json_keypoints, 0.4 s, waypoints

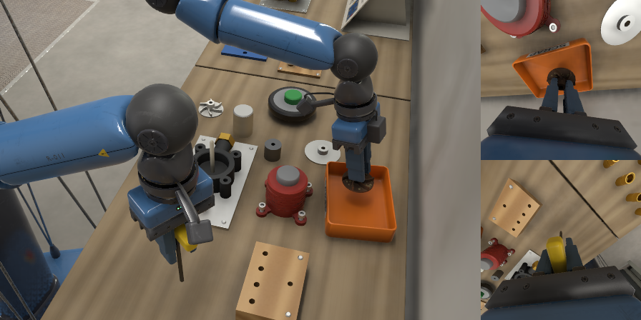R 476 -128 159, 0 0 -100, -52 -86 0, 22. L 677 190 84, 24 -5 -97, 21 98 0, 16. Base. Camera 692 -474 711, -25 67 -70, 93 36 2
{"right": {"points": [476.1, -128.5, 278.6, 486.8, -110.7, 158.6, 465.4, -146.2, 158.6]}, "left": {"points": [649.0, 196.8, 200.0, 681.3, 207.8, 83.5, 673.6, 172.8, 83.6]}, "base": [0.0, 0.0, 0.000]}

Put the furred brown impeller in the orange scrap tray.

{"right": {"points": [475.3, -128.6, 279.2, 480.6, -119.9, 159.2, 470.3, -137.1, 159.2]}, "left": {"points": [648.0, 196.4, 195.7, 679.1, 199.7, 79.5, 674.9, 180.2, 79.5]}}
